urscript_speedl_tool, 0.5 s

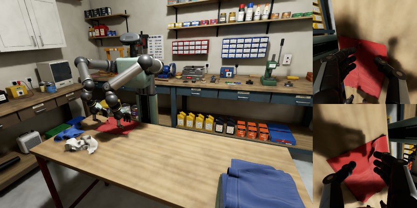R -456 557 1148, 21 91 35, 55 -41 73, 43, tips 0 -31 145, 23 29 146, 0 29 147, -23 29 147. L -258 554 1037, 17 92 36, -39 40 -83, 43, tips 0 31 145, 23 -29 147, 0 -30 147, -23 -30 147. Base. Camera 1463, -2 37 93, 100 5 0

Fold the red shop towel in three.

speedl(in_tool([-0.003, -0.039, -0.012, 0.34, -0.14, 0.48]), a=5) # right
rq_move(168) # right
set_thumb([0.000, 0.000, 0.000]) # right
set_index([0.000, 0.000, 0.000]) # right
set_middle([0.000, 0.000, 0.000]) # right
set_ring([0.000, 0.000, 0.000]) # right
speedl(in_tool([-0.040, 0.018, -0.004, -0.36, -0.01, 0.00]), a=5) # left
rq_move(167) # left
set_thumb([0.000, 0.000, 0.000]) # left
set_index([0.000, 0.000, 0.000]) # left
set_middle([0.000, 0.000, 0.000]) # left
set_ring([0.000, 0.000, 0.000]) # left
set_base([0.000, 0.000, 0.000])
